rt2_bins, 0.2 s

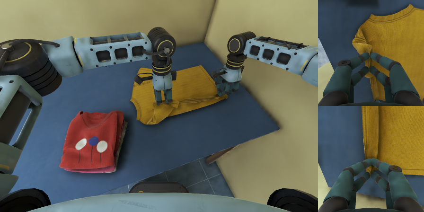R 531 -302 44, -19 -6 -98, 93 31 -20, 0, tips 18 -3 131, 19 6 131, -19 6 132, -19 -8 132. L 446 -14 102, -12 -3 -99, 97 19 -13, 0, tips 19 6 131, 19 -10 131, -19 -12 131, -19 3 131. Base. Head 0 56. Camera 126 -1 536, 56 0 -83, 0 -100 0

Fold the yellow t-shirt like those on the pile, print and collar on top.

0 132 129 126 126 134 128 255 128 128 128 128 128 128 128 128 128 128 128 128 141 132 121 124 131 107 255 128 128 128 128 128 128 128 128 128 128 128 128 128 128 128 128 128
